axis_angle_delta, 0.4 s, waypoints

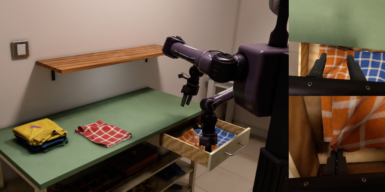R 280 121 686, -12 -4 -99, 54 -84 -3, 2. L 544 164 890, 15 18 -97, 54 -84 -7, 43. Base. Camera -951 828 1492, 91 -25 -33, -25 -97 4

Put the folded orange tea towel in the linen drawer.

right position: -0.7 -0.5 -0.1; rotation: -0.48 0.87 -0.03 2.0; gripper: 1.2
left position: 0.0 0.0 0.0
base: 0.0 0.0 0.0
